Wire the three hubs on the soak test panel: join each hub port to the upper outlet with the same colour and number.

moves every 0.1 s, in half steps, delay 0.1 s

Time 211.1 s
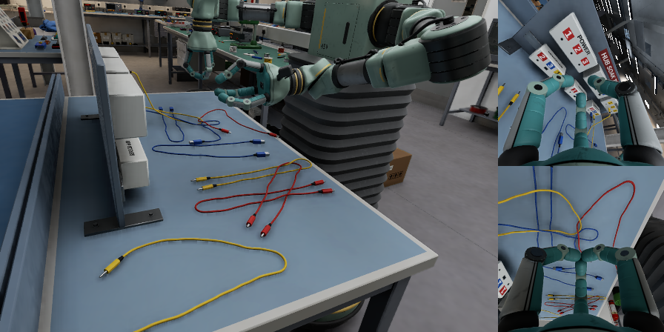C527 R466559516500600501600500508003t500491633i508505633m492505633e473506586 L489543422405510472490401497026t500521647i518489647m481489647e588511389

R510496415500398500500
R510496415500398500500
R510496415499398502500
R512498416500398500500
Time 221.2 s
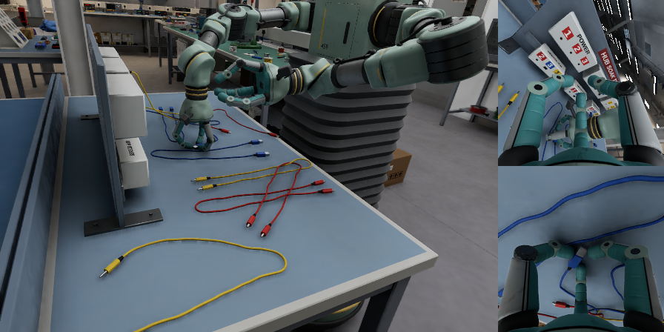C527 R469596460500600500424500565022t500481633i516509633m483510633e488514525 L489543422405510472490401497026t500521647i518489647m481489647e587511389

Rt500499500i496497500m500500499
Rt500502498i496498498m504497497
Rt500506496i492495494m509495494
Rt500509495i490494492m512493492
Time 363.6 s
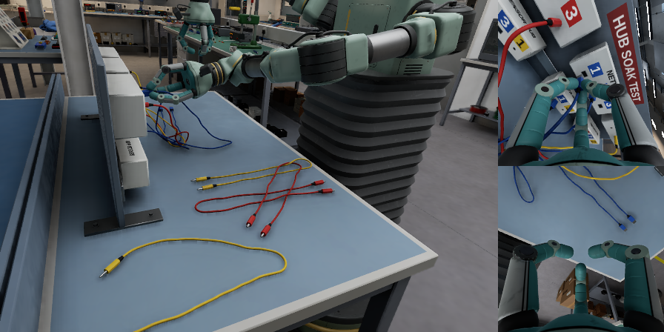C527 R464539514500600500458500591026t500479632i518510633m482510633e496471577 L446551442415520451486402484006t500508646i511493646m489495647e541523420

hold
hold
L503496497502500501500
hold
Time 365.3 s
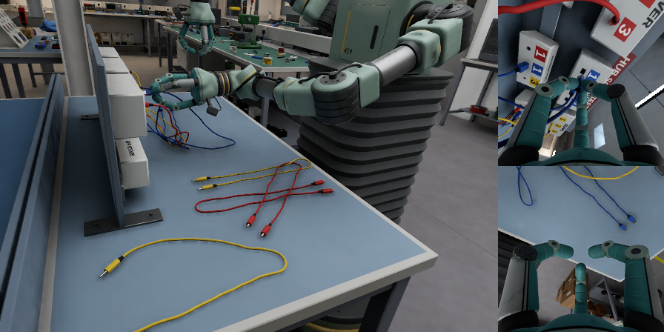C527 R464539514500600500458500591026t500479632i518510633m482510633e496471577 L448552443407507463529452417006t500508646i511493646m489495646e551542414

L505500498551506528500i487508493
L504498500535504519500
L504500500523504512500
L503498497
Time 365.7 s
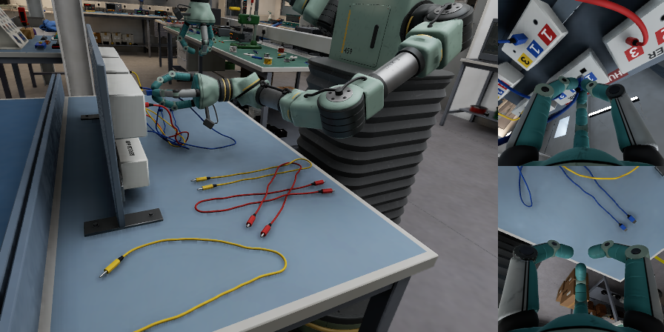C527 R464539514500600500458500591026t500479632i518510633m482510633e496471577 L448553443405502467532488406006t500508646i511493647m489495647e555548413

hold
hold
hold
hold
L496494494502500501500
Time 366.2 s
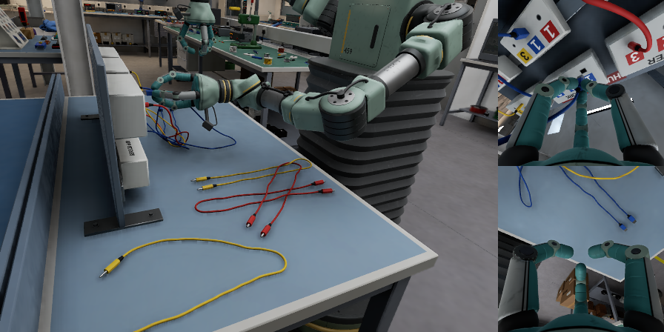C527 R464539514500600500458500591026t500479632i518510633m482510633e496471577 L448553442405501469531494405006t500508646i511493647m489495647e555548413

L488494486504500502500
L481494483
L480496485504500502500
L483496488
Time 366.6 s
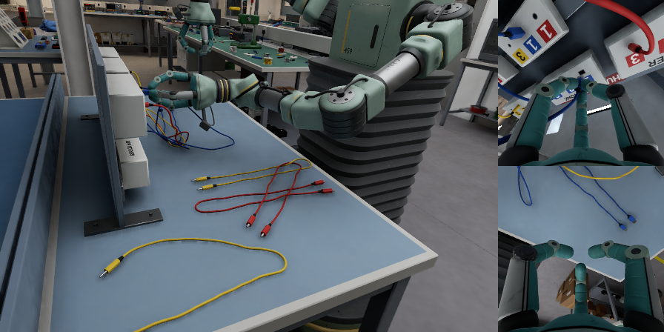C527 R464539514500600500458500591026t500479632i518510633m482510633e496471577 L446552441405501469531495405006t500508646i511493647m489495647e555548413

L486498492
L490496493
L492496494499498502500
L494496493
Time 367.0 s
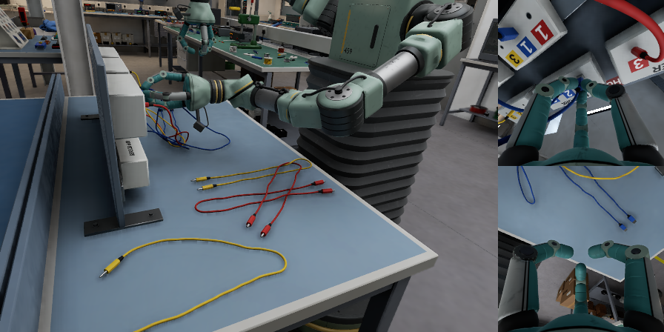C527 R464539514500600500458500591026t500479632i518510633m482510633e496471577 L443553439405501469531496405006t500508646i511493647m489495647e554546413

L494496493
Lt500491495i486509492m515507492
Lt500489494i484510490m516508490
Lt500491495i486509492m514507492
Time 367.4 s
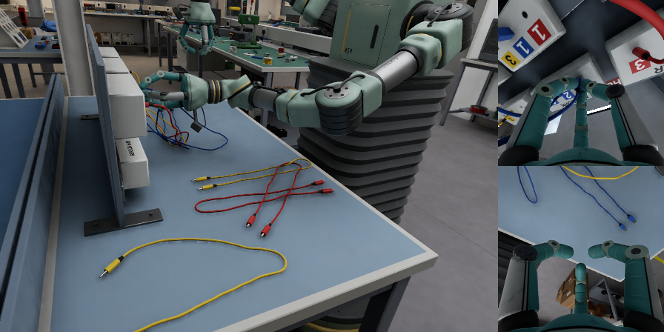C527 R464539514500600500458500591026t500479632i518510633m482510633e496471577 L442552439405500468532496405006t500508646i511493647m489495647e553546414

Lt500489494i484510490m516508490
Lt500488493i482511489m518509489
Li481511488m518510488
L498498495
L494498493t500488493
L491496490
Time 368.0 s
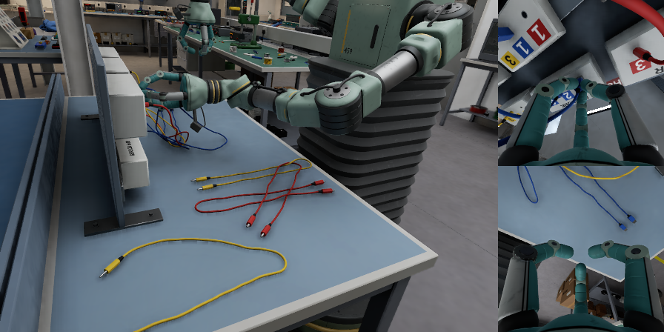C527 R464539514500600500458500591026t500479632i518510633m482510633e496471577 L441552438405500468532496405005t500508646i511493646m489495646e553546414

L488496488
L486496487
L490498489
hold
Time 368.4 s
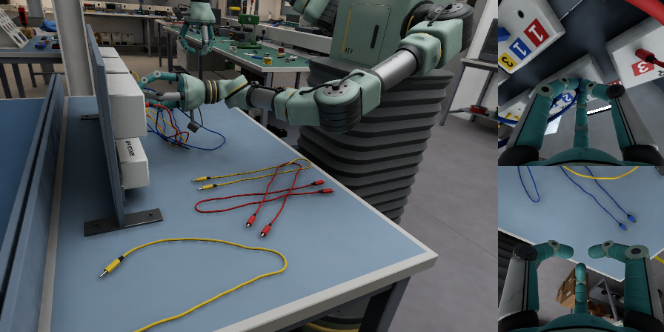C527 R465539514500600500458500591026t500479632i518510633m482510633e496471577 L440552438405500468532496405005t500507645i511493646m489495646e552545415

hold
L493496491
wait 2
L499498493e493490501
L502498496
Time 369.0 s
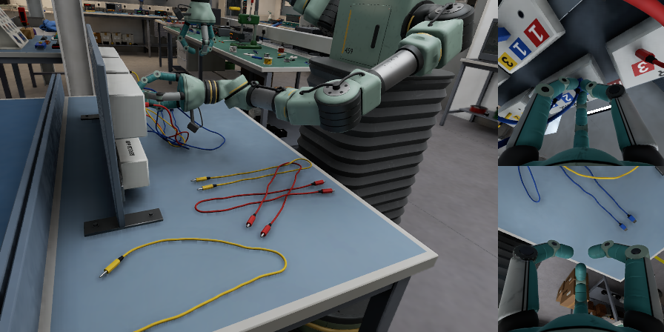C527 R465539514500600500458500591026t500479632i518510633m482510633e496471577 L440552438405500468532496405005t500507645i511493646m489495646e552545415

L503498497
L504498500
hold
L504498500
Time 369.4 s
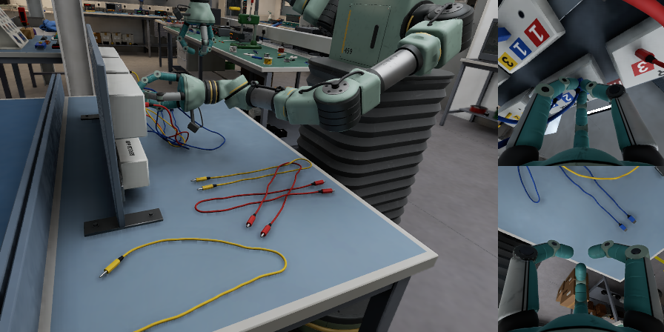C527 R464539514500600500458500591026t500479632i518510633m482510633e496471577 L440552438405500468532496405005t500508645i511493646m489495646e552545414

hold
Lt500490495i484510491m516508491
Lt500492496i487508493m513506493
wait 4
L503498497
hold
hold
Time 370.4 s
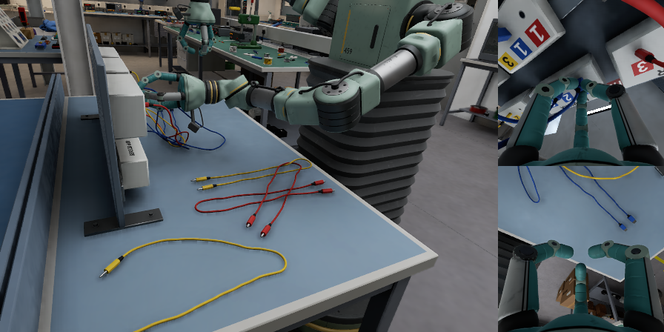C527 R464539514500600500458500591026t500479632i518510633m482510633e496471577 L440553438405500468532496405006t500508646i511493647m489495646e552545415

L505498498
L507498499
hold
Lt500490495i485509491m516508491
Lt500489494i483510490m517509490
Lt500487493i482511488m519510488
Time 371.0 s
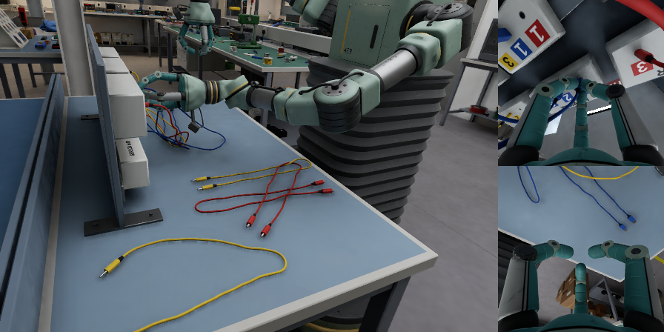C527 R464539514500600500458500591026t500479632i518510633m482510633e496471577 L440553438405500468532496405006t500508646i511493647m489495646e552545414

hold
hold
Lt500490494i484510490m516508490
Lt500499498i493505495m507503495
Lt500510500i503499499m497497499
